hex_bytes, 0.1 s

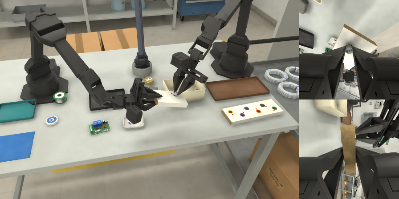R 35 577 673, 92 25 29, 22 -97 14, 17. L 105 573 711, -43 84 -32, 67 6 -74, 14. Camera 1562, 0 65 76, 100 0 0

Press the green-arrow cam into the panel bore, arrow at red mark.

800800800800800800E3A7F980180C8007F37FBF14
